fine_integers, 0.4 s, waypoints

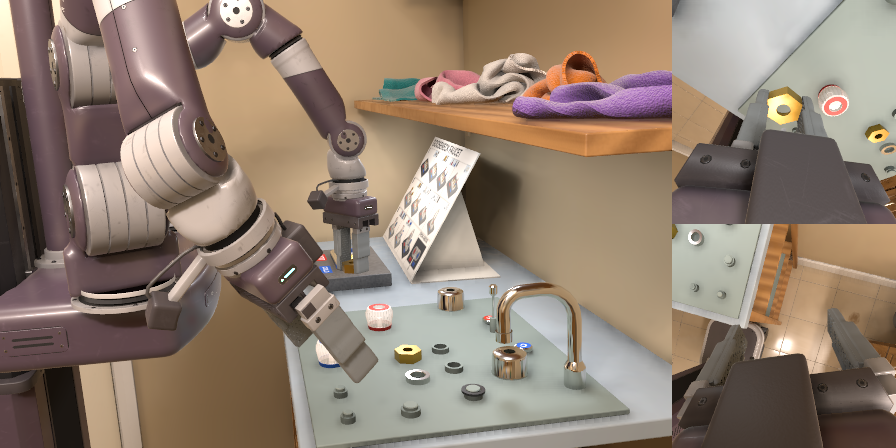R 276 -393 186, 50 23 -83, 43 -90 1, 94. L 376 174 101, 0 0 -100, 56 -83 0, 35. Base. Camera 230 -970 423, 10 97 -21, 99 -12 -6
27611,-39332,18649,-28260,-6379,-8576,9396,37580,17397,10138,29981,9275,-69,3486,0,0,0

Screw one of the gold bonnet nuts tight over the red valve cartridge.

27607,-39334,18650,-28264,-6372,-8567,9396,38292,27672,11128,27275,15579,-137,2310,9,2,0
